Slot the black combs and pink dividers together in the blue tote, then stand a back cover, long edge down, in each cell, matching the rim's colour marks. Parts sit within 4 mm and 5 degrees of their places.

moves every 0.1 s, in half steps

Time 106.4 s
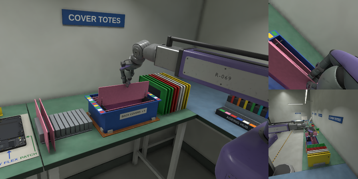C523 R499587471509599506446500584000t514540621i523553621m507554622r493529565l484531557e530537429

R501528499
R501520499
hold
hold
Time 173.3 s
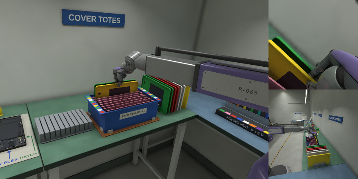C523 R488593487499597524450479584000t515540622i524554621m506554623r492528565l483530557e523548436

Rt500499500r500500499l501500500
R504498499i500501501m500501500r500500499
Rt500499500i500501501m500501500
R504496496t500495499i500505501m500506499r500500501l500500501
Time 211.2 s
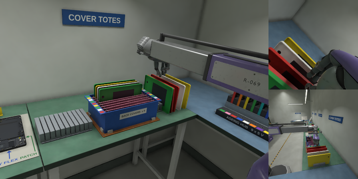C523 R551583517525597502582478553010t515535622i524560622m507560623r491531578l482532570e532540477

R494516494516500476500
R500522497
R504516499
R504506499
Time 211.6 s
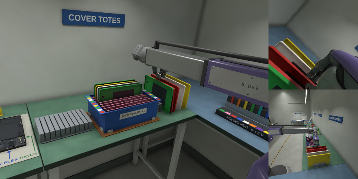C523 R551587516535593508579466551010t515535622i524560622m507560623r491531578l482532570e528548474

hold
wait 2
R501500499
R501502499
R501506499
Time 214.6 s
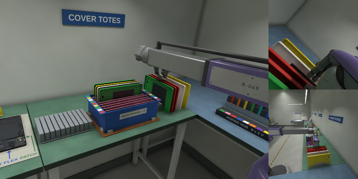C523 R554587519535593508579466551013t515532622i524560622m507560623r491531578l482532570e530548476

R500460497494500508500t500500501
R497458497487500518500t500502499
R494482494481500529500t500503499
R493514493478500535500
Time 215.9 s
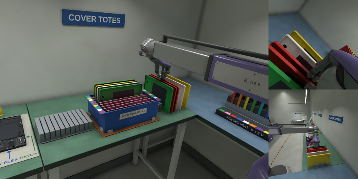C523 R552589517513599493584493554011t516535622i524560622m507560623r491531578l482532570e537541480

R507514499
R503516500t499501500i500499500m500499500
R500514497t499504500i500495499m500495500
R499512496t500504500
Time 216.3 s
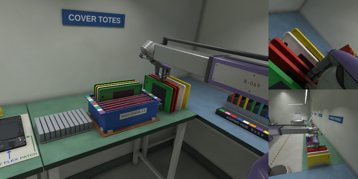C523 R553592517513599493584493554008t515536622i524559622m507559623r491531578l482532570e538543480

R499508496t500504500i500496499m500495500
Rt500503499i500499500m500499500
Rt501509496i499497499m499497498r500499497l501500498
Rt502515493i499494498m499494496r500499496l502499496
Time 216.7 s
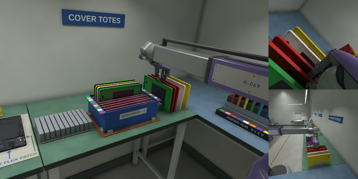C523 R552594517513599493584493554002t515539621i523556621m506556623r491531577l482532569e537544480

Rt502515494i498493498m499493496r500499496
Rm500493497r500499496l502499496
Rr500499496l501499496
Rr500499496l501499496
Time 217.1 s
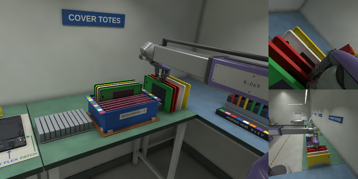C523 R552594517513599494584493554000t515540621i523555621m507555622r492530573l483530564e537545480

R501490499500500497500r500499496l501499496
R500476497506500492500t501514494r500499496l501500497
R500462497512500483500r500499496
R499454496517500475500m499494497r500499496l500501498
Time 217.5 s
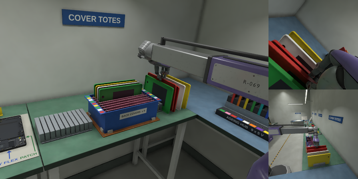C523 R552589516521598499583483554000t515540621i523554621m507555622r492528569l484530560e535543478

R501442499516500476500
R504424501r500500496l500501498
R510404504
R510390504
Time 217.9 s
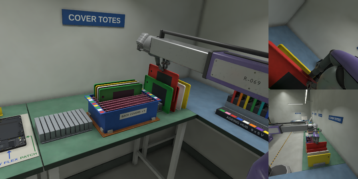C523 R553573517529596504581473553000t515541621i522554621m506554622r492528566l483531557e532535476

R506386503i500494498m499493497r500500497
R503386500
R492396491500494500500
R478414477500480500500
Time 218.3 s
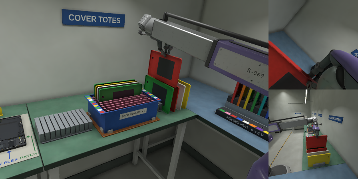C523 R552551517528596505579474555000t515541621i524554621m506554622r492528564l483531557e532515476

R458442460500464500500
R443472447501450499500
R433494440501444499500
R432502438500442500500
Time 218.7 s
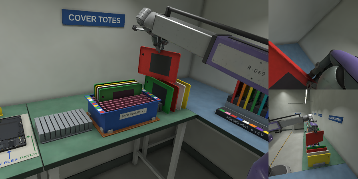C523 R540546507526595514556473578000t515541621i524554621m506554622r492528564l483531557e530510458

R432504438499440501500
R433504437499440501500
R433502437500440503500
R433502437501440501500
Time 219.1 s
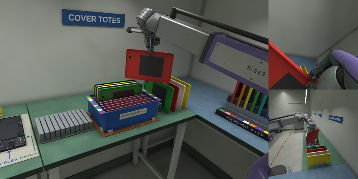C523 R526547495518596523520473594000t515541621i524554621m506554622r492528564l483531557e531511439

R433502440501440501500t500512495r500501498
R432502438499440501500
R433502440499442501500
R433502440499440501500
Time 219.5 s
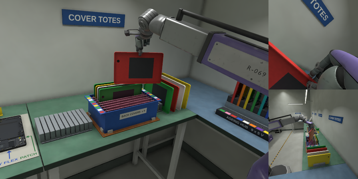C523 R511548483508595529480473594000t514541621i524554621m506554622r492529564l483531556e533512426

R437502444500444503500
R441500448499446504500
R453500457497456503500
R468500470499470501500
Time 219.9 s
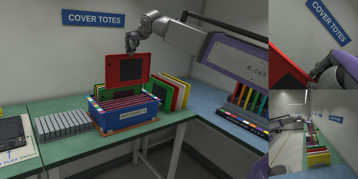C523 R499548473498596529450474583000t514541621i524554621m506554622r492529564l483531556e535512420

R483500483499482501500
R493498493
hold
hold
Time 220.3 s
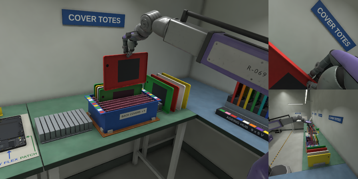C523 R497548472496596529446474580000t514541621i524554621m506554622r492529564l483531556e535512419

hold
hold
hold
R506498500
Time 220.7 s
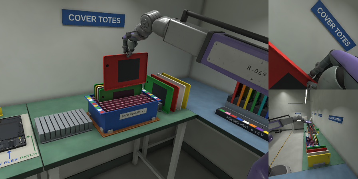C523 R497548472496596529446474580000t514541621i524554621m506554622r492529564l483531556e535512420

hold
hold
R503498500
hold
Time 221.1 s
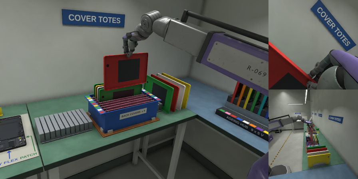C523 R498549472496596529446474580000t514541621i524554621m506554622r492529564l483531556e536512420

hold
R504510501504504504500
R506524503507508510500
R504542504507508507500
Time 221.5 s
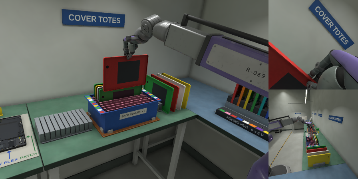C523 R498552472493595532450469581000t514541621i524554621m506554622r492529564l483531556e536516419

R501556504t501511496i498493498
R499560504
R501558504
R501544501
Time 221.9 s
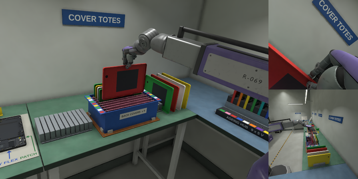C523 R497564473493594533451469581000t514540621i523553621m506554622r492529564l483531556e536526419

R501532501
R503524500
R503520500
hold
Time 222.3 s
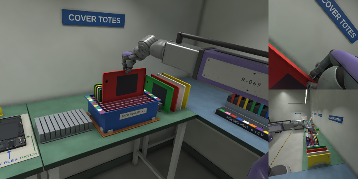C523 R497569474493594533451469581000t514540621i523553621m506554622r492529564l483531556e536531419

R503502500
hold
hold
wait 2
R501500499499502501500
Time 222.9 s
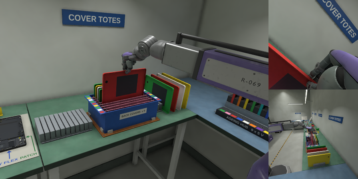C523 R497570474493594533451469581000t514540621i523553621m506554622r492529564l483531556e536532419

R500506500496504501500
R500522500496506501500
R503538500497506500500
R503556500500508500500
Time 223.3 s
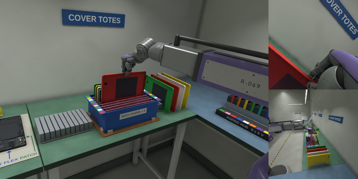C523 R497574474494595531454470583000t514540621i523553621m506554622r492529564l483531556e534535419

R503566500500510500500
R501562499500508500500
R503552497500506500500
R503540497
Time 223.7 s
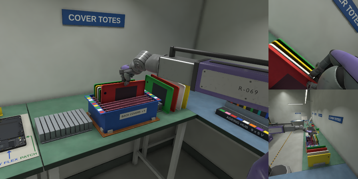C523 R497587474496595531458470586000t514540621i523553621m506554622r492529564l483531556e533545418

R501534499
R503526500
R503516500
R503506500
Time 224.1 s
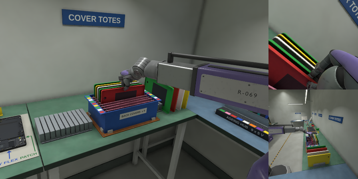C523 R497593474496595531459470586000t514540621i523553621m506554622r492529564l483531556e532550418

R501502499t501510496i499496499m500494497r499500499
Rt500503499i500499500m500498499r500500499
R503502500t500499500i500501500m500501500r501500500l501500500
R503500500r501500500l501500500
Rt500499500i500501500m500501500r499500500l500500501
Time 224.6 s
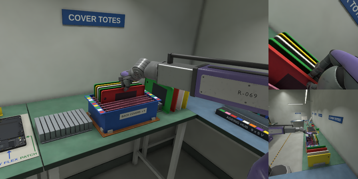C523 R497593474496595531459470586001t514539621i523554621m506555622r493529564l483531556e532551418

R503498497t500499500m500501500r499500500l499500500
R504498496t500497500i500503501m500503500
R504496496t500496500m500503500
R506496497t501497500i500504501r500500502l501500502
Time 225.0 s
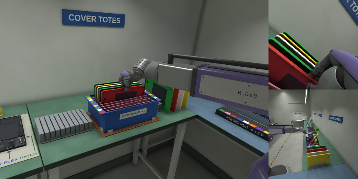C523 R497593473496595531459470586006t514537621i523556622m506558622r492529564l482531556e533551418

Ri500504501m500502500r499501505l500500504
R504498499t501499501r499501506l500500509
Rm500502501l500501510
Rr500501508l500501506
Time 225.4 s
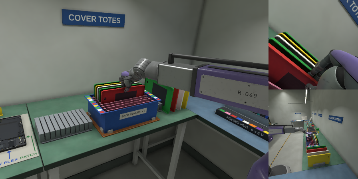C523 R498593473496595531459470586011t514535622i523560622m506560622r492530571l482531564e533551418

Rr500501506l500502504
Rr500501503l500501502
R503486497r500501502l500501504
R504472496
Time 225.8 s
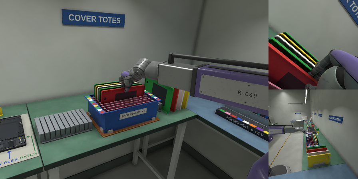C523 R498592473496595531459470586011t514534622i523560622m506561623r492531577l482532568e533550417

R517458506500508500500t500499500i501502501m501501500l500500502
R536450523499518499500l500500501
R563458548499532499500
R587478566497546500500
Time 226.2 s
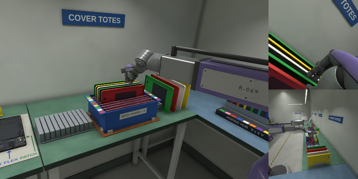C523 R504584477500595530469471590014t514534622i524562623m507562623r492531578l482532570e535543420

R602492579497554500500
R606498583497558500500
R608498585499558499500
R609500584499558499500
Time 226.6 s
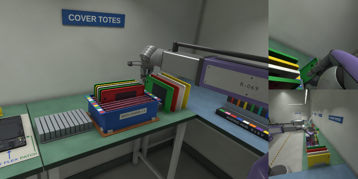C523 R525583493510596526505473596014t514533622i524562623m507562623r492531578l482532570e538542433

R611498585499558499500
R609498584497558497500
R608498585497558497500
R606498583497558497500
